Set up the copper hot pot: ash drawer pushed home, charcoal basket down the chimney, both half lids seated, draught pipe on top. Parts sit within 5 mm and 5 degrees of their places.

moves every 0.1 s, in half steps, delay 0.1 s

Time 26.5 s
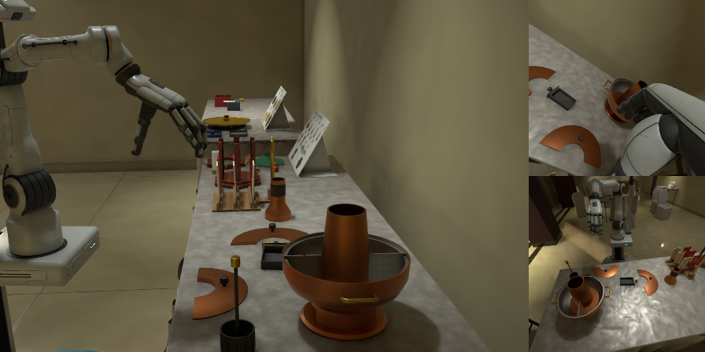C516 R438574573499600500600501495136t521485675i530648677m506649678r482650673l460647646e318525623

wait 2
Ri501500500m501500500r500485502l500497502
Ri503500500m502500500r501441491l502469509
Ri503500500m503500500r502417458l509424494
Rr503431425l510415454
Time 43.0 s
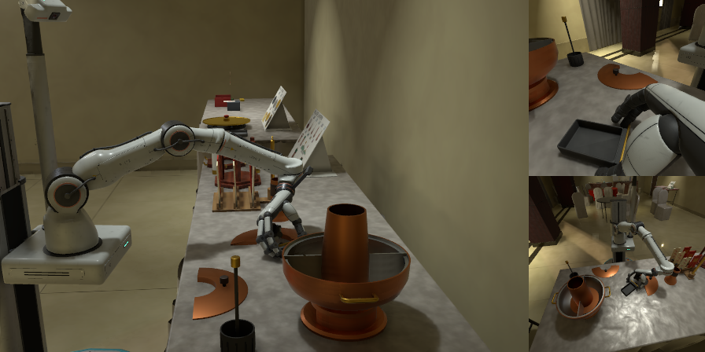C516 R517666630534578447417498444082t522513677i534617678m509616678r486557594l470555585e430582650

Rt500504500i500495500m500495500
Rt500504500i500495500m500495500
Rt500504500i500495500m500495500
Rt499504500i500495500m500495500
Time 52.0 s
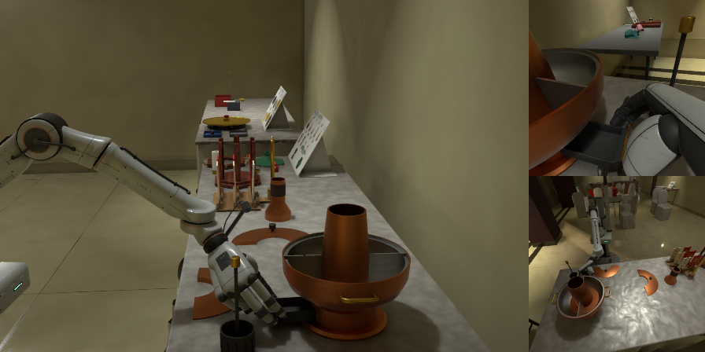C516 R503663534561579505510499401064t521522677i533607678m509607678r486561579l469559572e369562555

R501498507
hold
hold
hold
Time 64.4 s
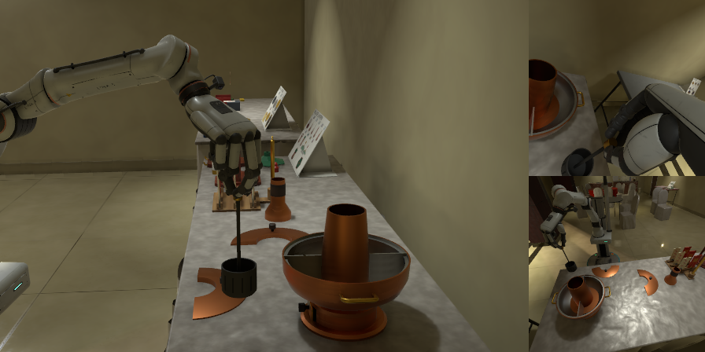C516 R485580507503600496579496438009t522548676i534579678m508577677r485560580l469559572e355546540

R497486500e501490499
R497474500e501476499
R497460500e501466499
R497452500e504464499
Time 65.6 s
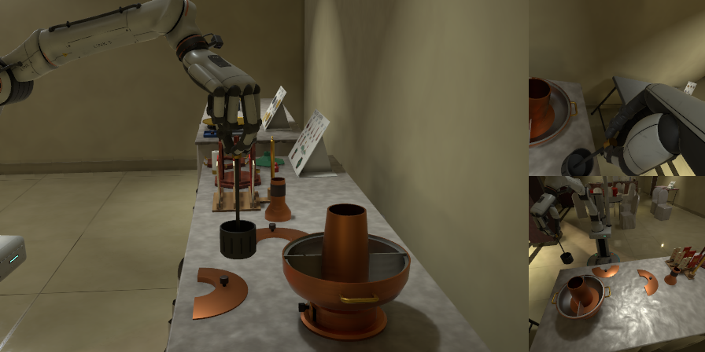C516 R485556507503600497579496438009t522548676i534579678m508577677r485560580l469559572e355524540

R497456500e501462499
R497456500e501462499
R497458500e501460499
R497456500e501460499
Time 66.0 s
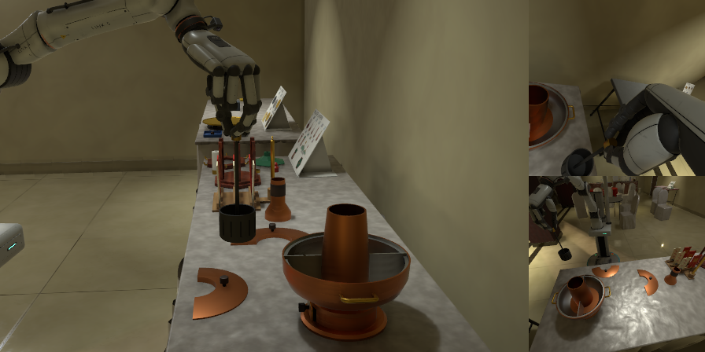C516 R485547507503600496579496438009t522548676i534579678m508577677r485560580l469559572e355515540

R497454500e501460499
R496456501e501460499
R497462500t501512496i498493497m501495498r500501499e500460500
R497470500e497458500
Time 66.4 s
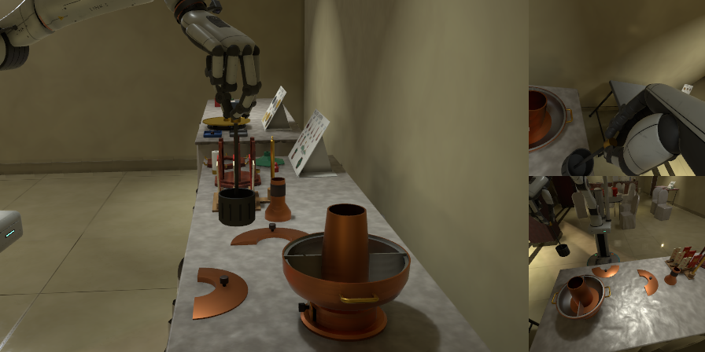C516 R485538507503600496579496439008t522548676i534579678m508577677r485561580l469559572e355506540

R496484498e497474500
hold
hold
hold
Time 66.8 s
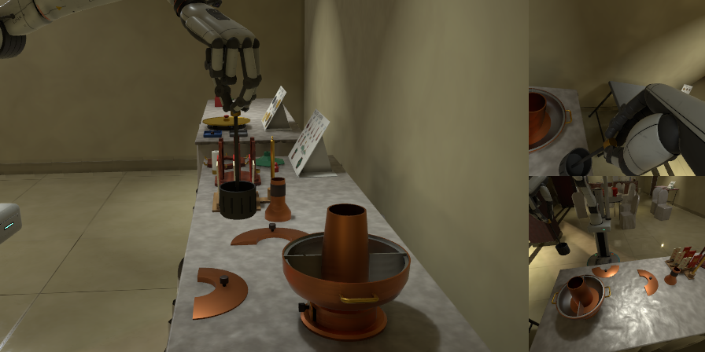C516 R485537507503600497579496438009t522548676i534579678m509577678r486561579l469559572e355502540

hold
hold
B503501500
B510505500
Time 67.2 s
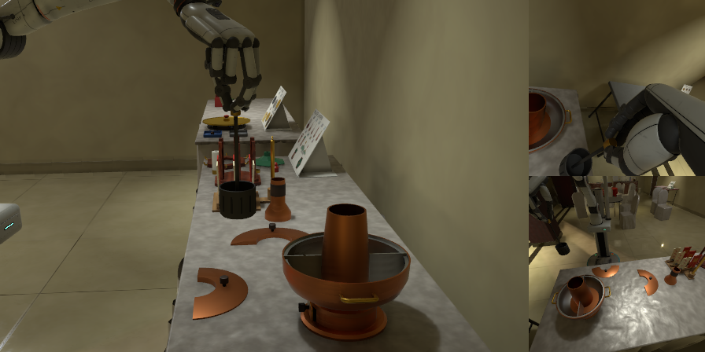C516 R485536507503600497579496438009t522548676i534579678m509577678r486561579l469559572e355503540

B521511500
B533517500
B542522501
B548525501
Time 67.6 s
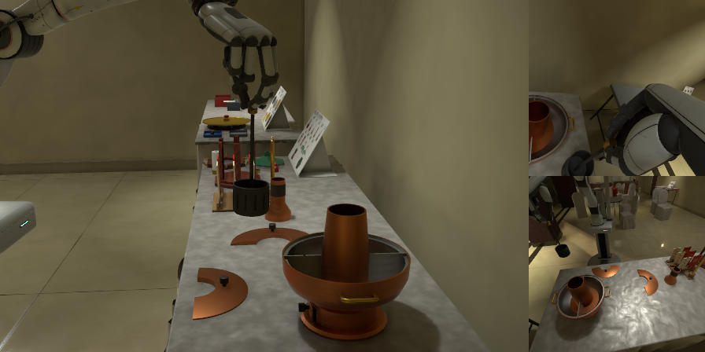C516 R496536512503600497579495439009t522548676i534579678m509577678r486561579l469559572e364503544

B553527500
B554528500
B555528501
B553527501
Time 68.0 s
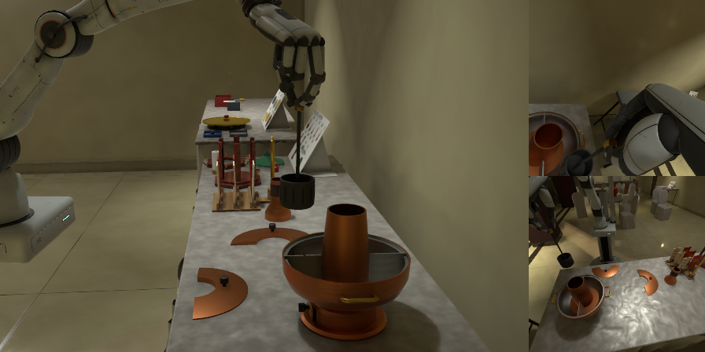C516 R520537523503600497579496439009t522548676i534579678m509577678r486561579l469559572e387503554

B548525500
B539521500
B531516500
R493494498 B521510500
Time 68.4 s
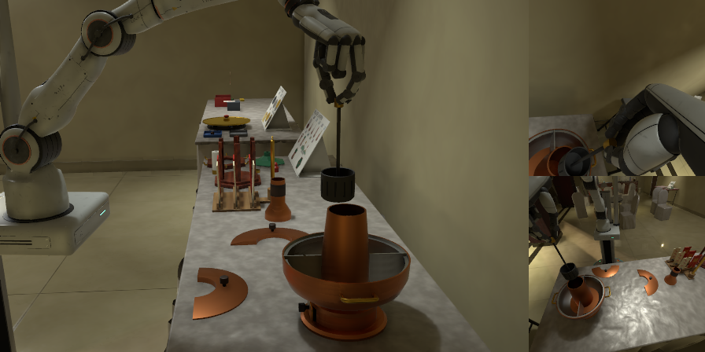C516 R542536533502600496579496439009t522548676i534579678m510577678r486561579l469559572e411502566

B510505500
Rt502512497
hold
hold
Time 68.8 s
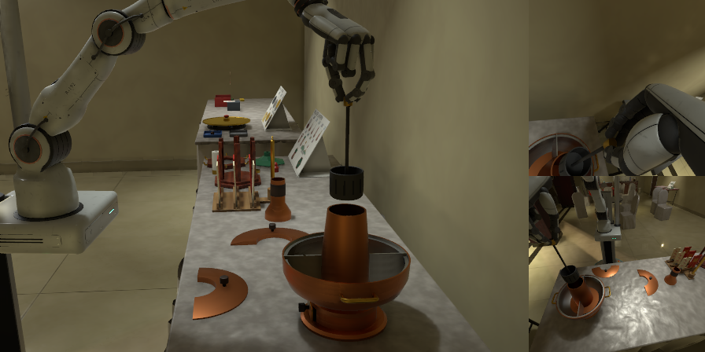C516 R544536534503600496579496439009t522548676i534579678m510577678r486561579l469559572e414502567

hold
hold
hold
hold
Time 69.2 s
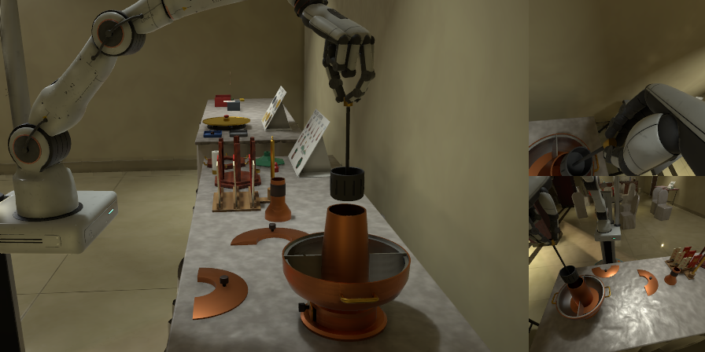C516 R544536534503600496579496439009t522548676i534579678m510577678r486561579l469559572e414502567

R499498501500498500500
R500502503500494500500
R501504507500490500500
R500506508500488500500
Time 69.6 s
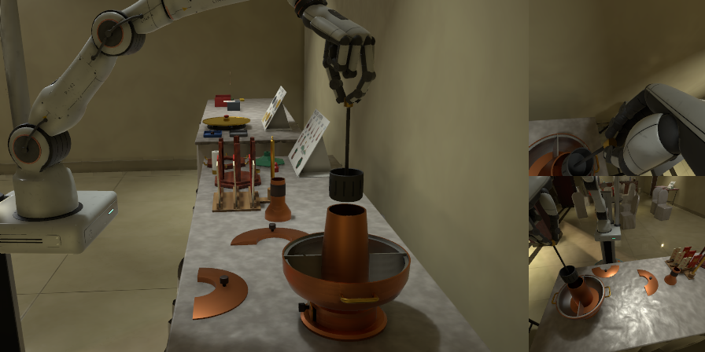C516 R545537535502600496581496441009t522548676i534579678m509577678r486561579l469559572e414502567

R501508510501486499500
R501514510501486499500
R500514506500488500500
R498512504500490500500
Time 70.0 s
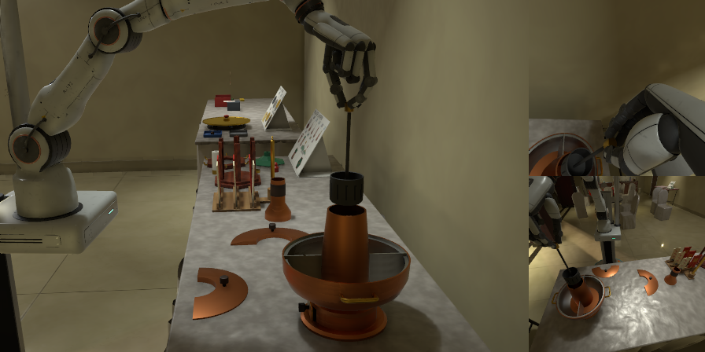C516 R545541537502600497587496451009t522548676i534579678m510577678r486561579l469559572e412501566

R499508501501494499500
R497506500
R497500500
hold
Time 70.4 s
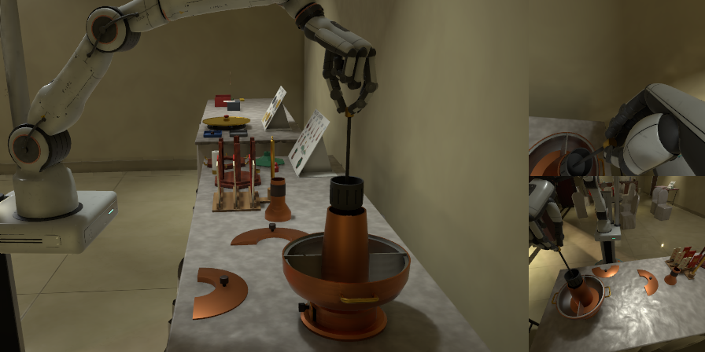C516 R546543537503600497588496453009t522548676i534579678m510577678r486561579l469559572e411500566

hold
hold
R497500500
R496504498
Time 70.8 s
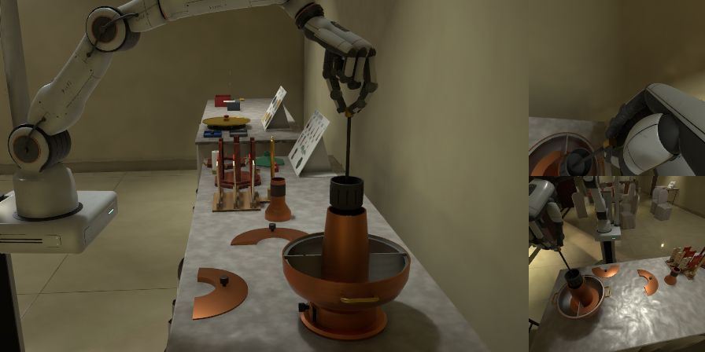C516 R546543537503600497588496453009t522548676i534579678m510577678r486561579l469559572e411500566

R496506498
R496506498
R497506500
R497508500
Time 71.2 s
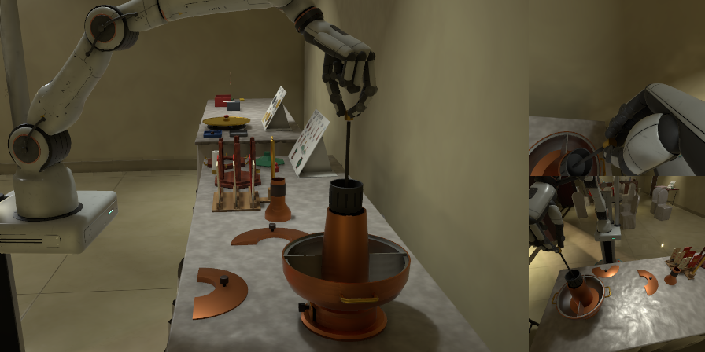C516 R545545537503600497588496453009t522548676i534579678m510577678r486561579l469559572e410500566

R497508500
R497506500
R497506500
R497496500
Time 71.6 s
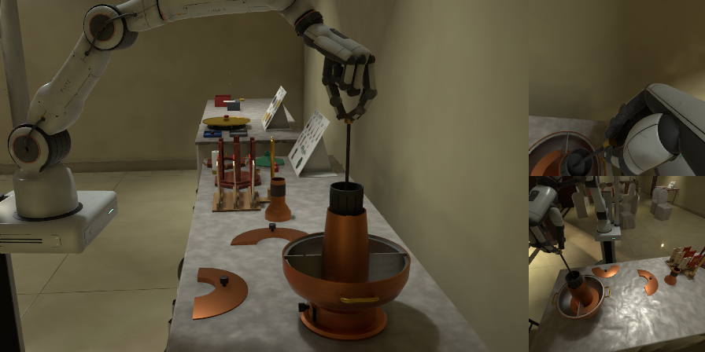C516 R545546537503600497588496453009t522548676i534579678m509577678r486561579l469559572e410499566

hold
Rt502513496i498494498
hold
hold
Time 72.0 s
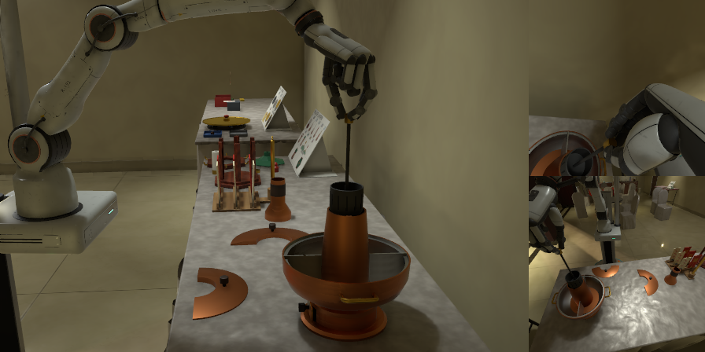C516 R545546537503600498588496453009t522548676i534580678m509577678r486561579l469559572e410500566

hold
R497518500
R499544499
R500562497
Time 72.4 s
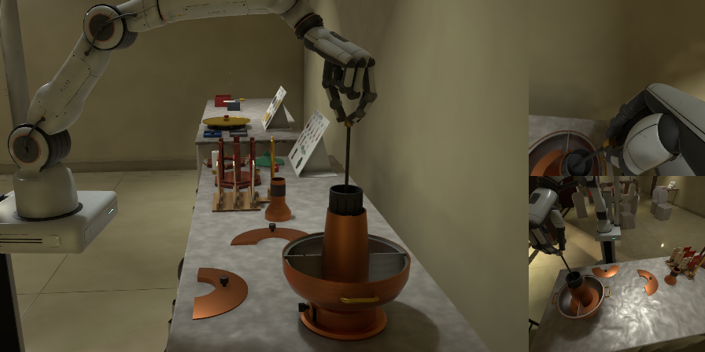C516 R545552537503600498588496453009t523548676i534580678m509577678r486561579l469559572e410499566

R499566496
R497574497
R497580497
R499588499
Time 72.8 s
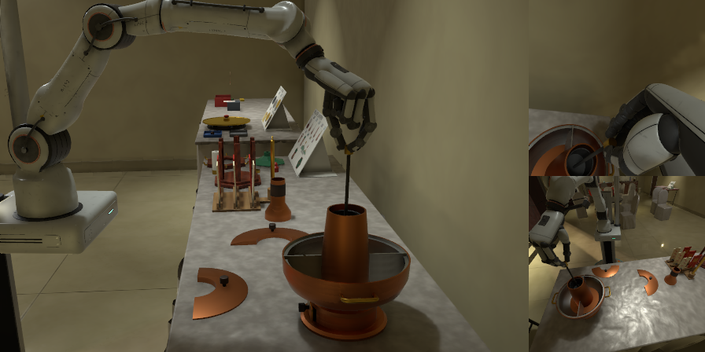C516 R546569536503600498588497453009t523548676i534580678m509577678r486561579l469559572e410499566

R497590500
R497588500
R497578500
R497558500
